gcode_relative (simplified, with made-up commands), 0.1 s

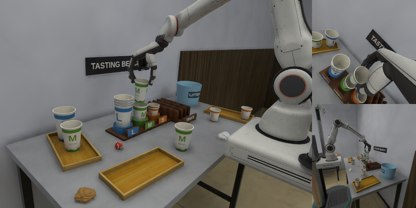R 679 81 1047, 0 0 -100, 95 30 0, 68, tips 21 20 177, 34 109 179, 9 109 178, -14 58 89, -30 56 81. Base. Camera -40 828 1271, 61 -73 -31, -75 -65 7

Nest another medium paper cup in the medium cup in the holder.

G91 G1 X-0.1 Y-0.5 Z-4.7 A0.0 B1.1 C0.0 S65.2
M100 (ring) 0.1 0.6 1.3
M100 (little) 0.0 -0.2 1.1
